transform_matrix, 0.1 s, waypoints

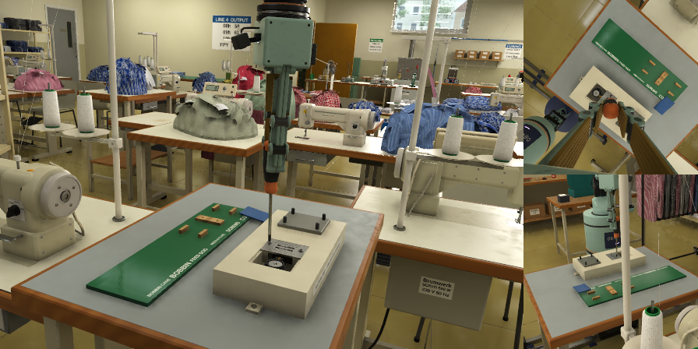R 635 -217 231, 0 0 -100, 53 -85 0, 32. Base. Camera 377 505 417, 35 -90 -28, -93 -38 5
matrix: 0.851 0.525 -0.001 0.635 0.526 -0.851 0.002 -0.217 0.000 -0.002 -1.000 0.231; gripper: 0.032
base: 0.000 0.000 0.000

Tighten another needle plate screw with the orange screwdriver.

matrix: 0.350 0.937 -0.001 0.633 0.937 -0.350 0.000 -0.216 0.000 -0.001 -1.000 0.232; gripper: 0.000
